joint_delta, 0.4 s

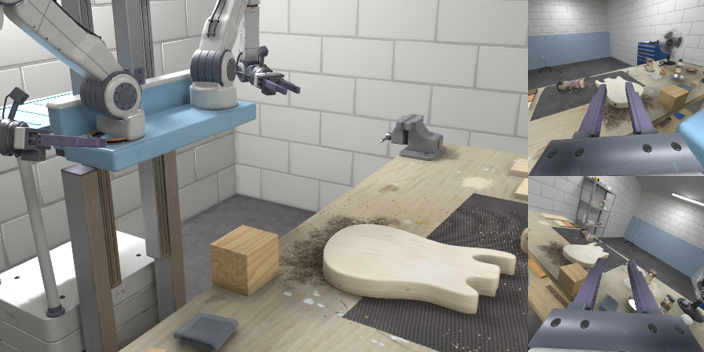R joints 98 35 131 49 95 -6, 438 -374 1219, 84 54 -8, 53 -79 30, 40. L joints 103 36 144 50 85 2, 439 324 1194, 89 -45 -8, -45 -89 4, 31. Torso joints 862. Camera 1295 -1088 1531, -52 78 -34, 83 55 -2

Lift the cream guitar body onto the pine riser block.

R351476594632358517460 L371559377520442635470
